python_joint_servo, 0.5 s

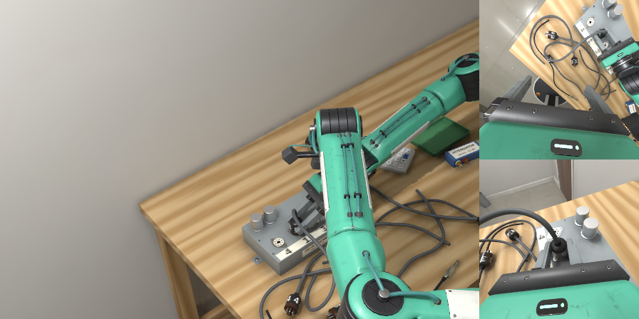R joints 67 45 -88 96 50 -23 26, 708 -121 77, 61 58 -54, 69 -73 0, 30. L joints 99 19 -85 92 99 -97 74, 578 16 294, 0 0 -100, 0 -100 0, 110. Torso joints 632. Camera 392 940 1262, 29 -70 -66, -95 -30 -10
right.servo_j([1.170, 0.780, -1.533, 1.681, 0.874, -0.396, 0.446])
right.gripper.move(0.030)
left.servo_j([1.731, 0.335, -1.489, 1.602, 1.724, -1.700, 1.283])
left.gripper.move(0.110)
torso.move(0.632)

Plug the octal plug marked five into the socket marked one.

right.servo_j([1.167, 0.787, -1.525, 1.692, 0.863, -0.399, 0.450])
right.gripper.move(0.062)
left.servo_j([1.729, 0.335, -1.490, 1.602, 1.723, -1.699, 1.283])
